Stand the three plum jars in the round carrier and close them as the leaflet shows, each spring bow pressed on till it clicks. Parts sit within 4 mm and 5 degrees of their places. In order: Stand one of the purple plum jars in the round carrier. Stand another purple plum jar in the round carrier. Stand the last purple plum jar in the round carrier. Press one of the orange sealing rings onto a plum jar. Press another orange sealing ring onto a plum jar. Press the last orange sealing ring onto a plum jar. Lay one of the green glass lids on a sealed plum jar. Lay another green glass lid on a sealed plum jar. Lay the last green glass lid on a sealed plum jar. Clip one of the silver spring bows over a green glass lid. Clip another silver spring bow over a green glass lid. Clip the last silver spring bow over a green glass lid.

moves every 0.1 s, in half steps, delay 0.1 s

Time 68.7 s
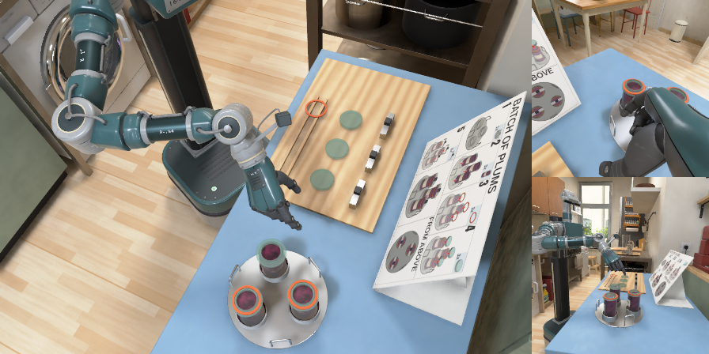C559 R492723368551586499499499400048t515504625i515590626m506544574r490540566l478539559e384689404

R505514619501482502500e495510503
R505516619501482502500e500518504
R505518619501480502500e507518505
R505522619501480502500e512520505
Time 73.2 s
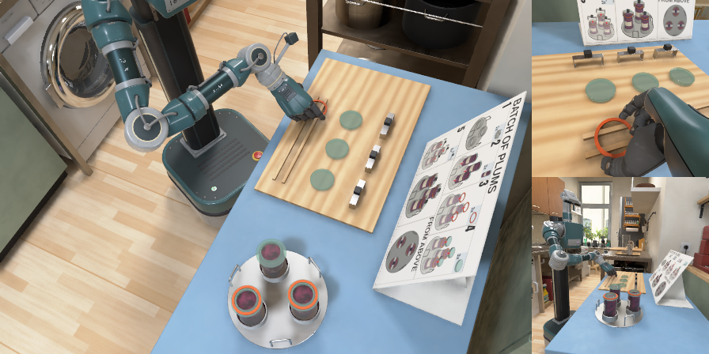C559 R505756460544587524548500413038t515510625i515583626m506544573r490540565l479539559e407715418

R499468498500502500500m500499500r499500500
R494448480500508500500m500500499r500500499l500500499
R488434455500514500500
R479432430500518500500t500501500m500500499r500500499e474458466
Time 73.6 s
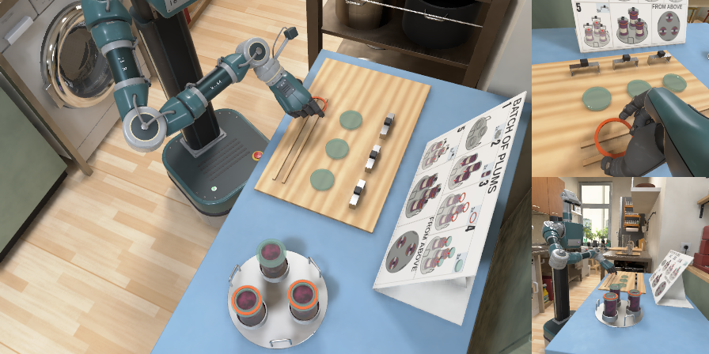C559 R505749457544587523545500411038t515510625i515583626m506544573r490540565l479539559e407713417

R475438414500520500500e462456466
R473446404498520501500e452458469
R472452402498520501500i500499500e448462473
R470458398500520500500e447462476
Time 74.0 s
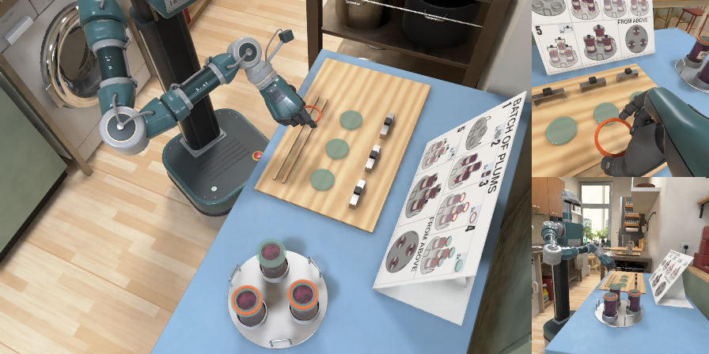C559 R500738441547587517534500406038t515510625i515583626m506543573r490540565l479539558e400705411

R470464398500520500500e447466480
R469466397500520500500e450468486
R469468397498520501500e452472489
R470472394498522501500e454472490
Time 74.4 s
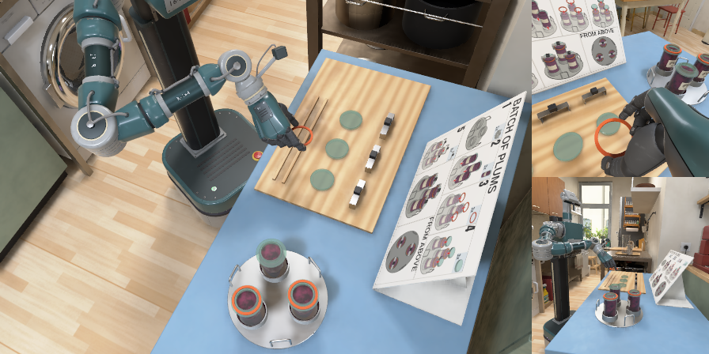C559 R493729417549587510519501402037t515510625i515583626m506543573r490540565l479539558e389698407

R470474394499522498500e458474493
R470476394499522498500e463476494
R468480395500520500500
R470482394498520501500
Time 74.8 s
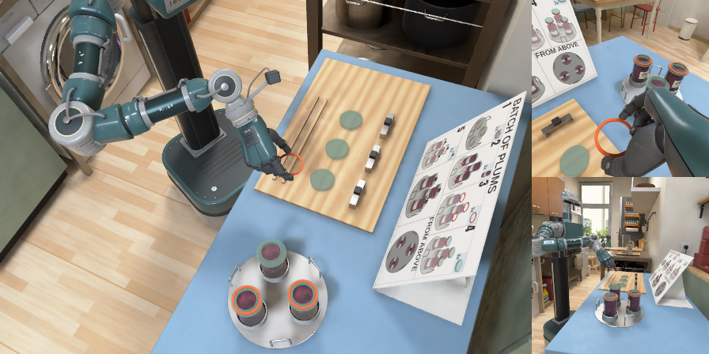C559 R487725394550587502504500400037t515510625i515583626m506543573r490540565l479539558e381692405

R469486392498520501500
R469490392500520500500
R469496392500522500500e492486497
R468504395497522499500e495490498
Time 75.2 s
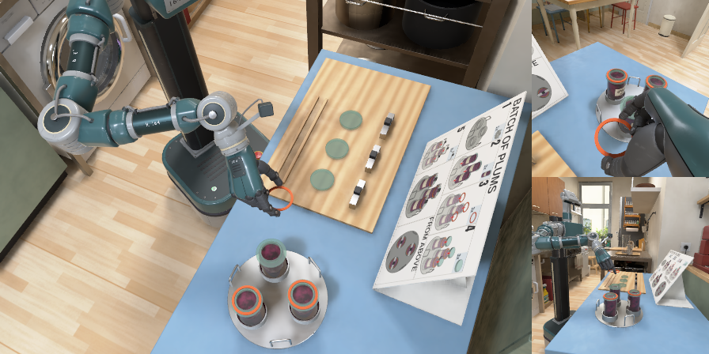C559 R481723371549587496490501400037t515510625i515583626m506543573r490540565l479539558e376690405

R471514400497520499500e502496499
R476526418500518500500
R484536447500514500500
R493532477498508501500
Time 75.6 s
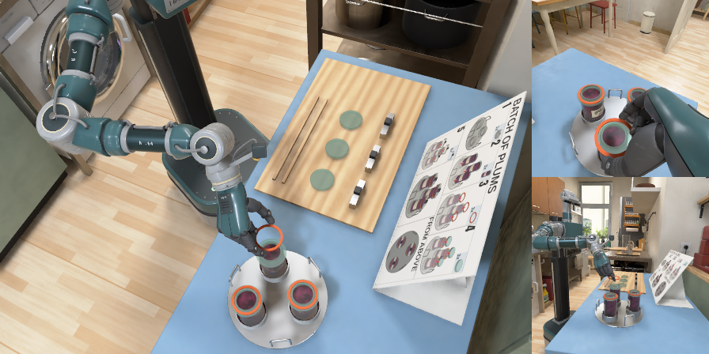C559 R475726352548587489477501403037t515510625i515583626m506543573r490540565l479539558e376688404

R497516495497504499500
R501502502
hold
hold
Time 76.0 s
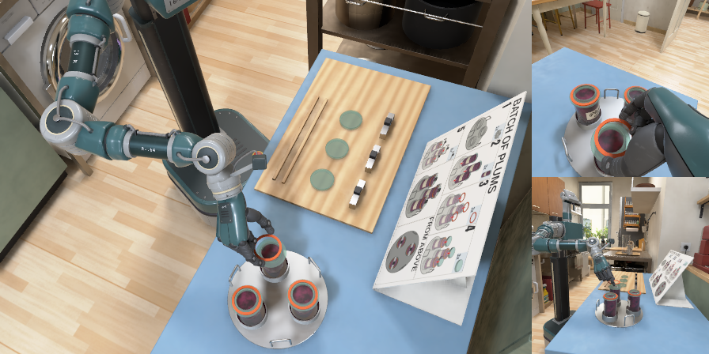C559 R475730350548587487474500403037t515510625i515583626m506543573r490540565l479539558e377690405

R504504503
R505510502
R505516502
R504516503
R502514504
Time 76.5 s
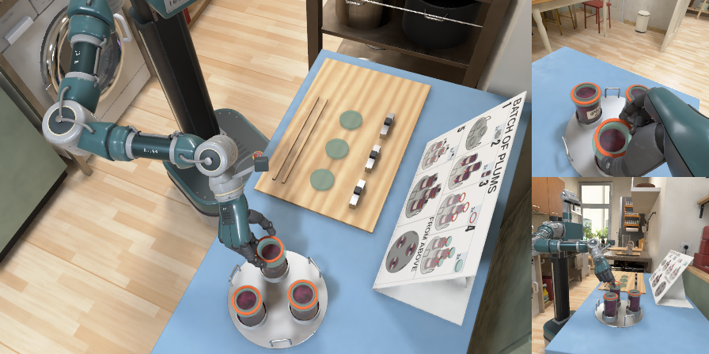C559 R475732349548587487474500403037t515510625i515583626m506543573r490540565l479539558e378691405

R502510504
hold
hold
hold
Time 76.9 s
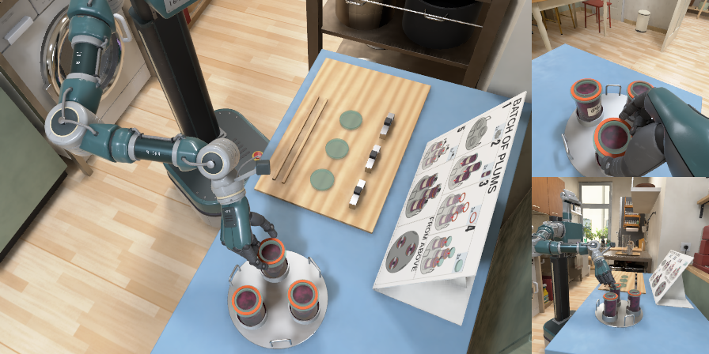C559 R476734350548587487474500403037t515510625i515583626m506543573r490540565l479539558e379692405

hold
Rt500498500i500502500
Rt500496500i500504500m500500501r500500501l500500501
Rt500495500i500505500m500500502
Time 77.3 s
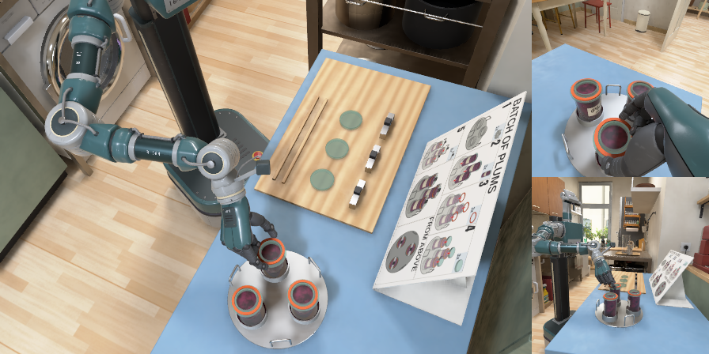C559 R476734350548587487474500403038t515510625i515583626m506543573r490540565l479539558e379692405

Rt500497500
Rr500500501
hold
hold
R500478504t500498500i500502500
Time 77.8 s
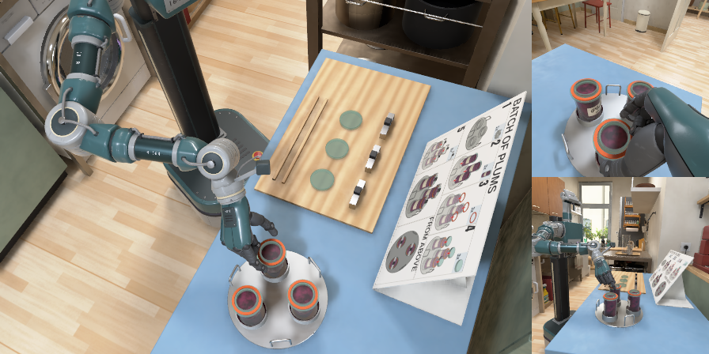C559 R476734350548587487474500403044t515506625i515588626m506543575r490540566l479539559e379692405

R503456510500498500500
R509442534500494500500
R519446562500490500500e493478495
R527468587500488500500
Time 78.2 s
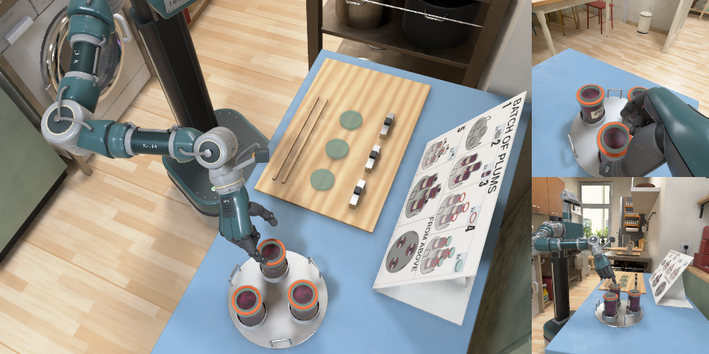C559 R476728352549587488476500403047t515504625i515589626m506543575r490540566l479539559e378690405

R532490601500488500500
R534514604502488499500
R536524603500486500500
R535536599500486500500e521524505
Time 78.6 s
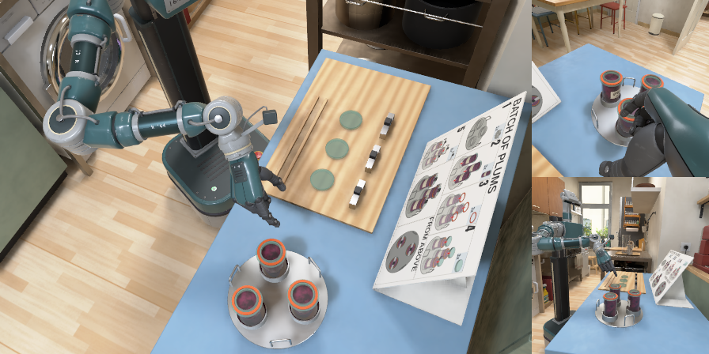C559 R483725373550586493485500401047t515504625i515589626m506543575r490540566l479539559e379690405

R536542596500488500500e526526507
R540548590501488497500e531530508
R542554586501488497500
R543562575500488500500
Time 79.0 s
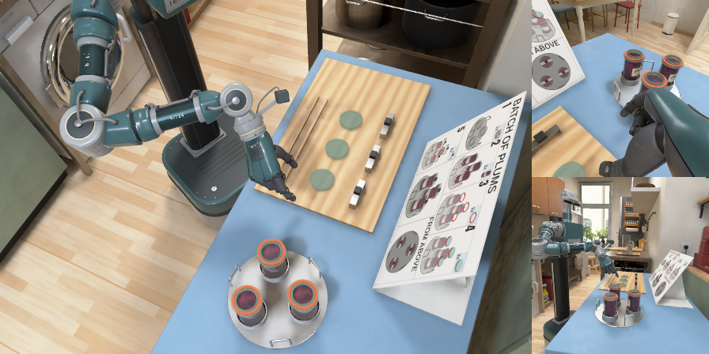C559 R491734392551586497494500400047t515504625i515589626m506543575r490540566l479539559e384696406

R543564561500488500500
R536558540500490500500
R527544522499494498500
R514524511
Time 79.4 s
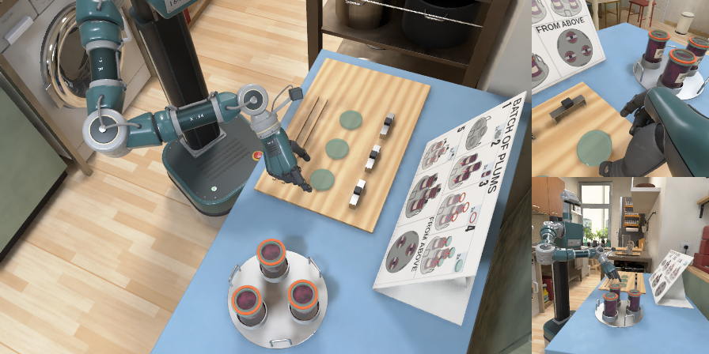C559 R499746403552586501501500400047t515504625i515589626m506543575r490540566l479539559e392704409

hold
hold
hold
R508508507e507498501
R516520510500498500500
